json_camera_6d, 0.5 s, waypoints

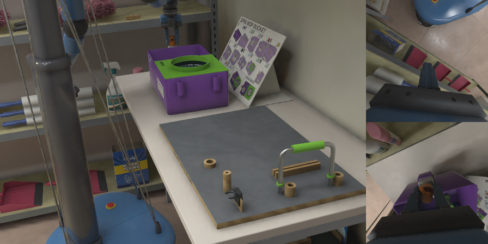R -50 -374 2007, 5 90 42, 99 -9 7, 33. L -548 -47 2085, 6 90 43, -78 31 -55, 0. Base. Camera 1487, -6 -90 -43
{"right": {"position": [-0.050, -0.374, 2.007], "rotation": [-0.101, -0.417, 0.903, 0.994, -0.089, 0.070], "gripper": 0.033}, "left": {"position": [-0.548, -0.047, 2.085], "rotation": [0.627, 0.302, -0.718, -0.777, 0.309, -0.548], "gripper": 0.000}, "base": [0.000, 0.000, 0.000]}

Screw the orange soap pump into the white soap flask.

{"right": {"position": [-0.050, -0.374, 2.008], "rotation": [-0.090, -0.416, 0.905, 0.994, -0.090, 0.057], "gripper": 0.066}, "left": {"position": [-0.548, -0.047, 2.085], "rotation": [0.627, 0.302, -0.718, -0.777, 0.309, -0.548], "gripper": 0.000}, "base": [0.000, 0.000, 0.000]}
